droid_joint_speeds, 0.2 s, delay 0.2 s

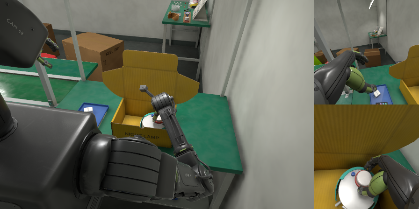R joints 27 30 -26 106 17 -81 65, 548 -210 90, 16 29 -94, 88 -48 0, 58, tips 15 11 124, 23 83 126, 6 84 125, -10 40 66, -22 39 59. L joints 51 58 -21 132 54 -78 70, 480 206 379, 40 -46 -79, -92 -20 -34, 72, tips 15 -3 125, 24 -90 126, 6 -91 125, -10 -40 66, -21 -39 60. Torso joints 442. Base. Camera -164 -284 716, 78 10 -62, 15 -99 4

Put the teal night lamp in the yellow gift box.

[0.18, 0.03, 0.12, 0.19, 0.19, -0.29, -0.06, 0.39, 0.000, 0.000, 0.000, 0.000, 0.000, 0.000, 0.000, 0.000, 0.000, 0.000, 0.000, 0.000, 0.000, 0.000, 0.000, 0.00, 0.00, 0.00, 0.00, 0.00, 0.00, 0.00, 0.24, 0.000, 0.000, 0.000, 0.000, 0.000, 0.000, 0.000, 0.000, 0.000, 0.000, 0.000, 0.000, 0.000, 0.000, 0.000, 0.000, 0.000, 0.000, 0.00]
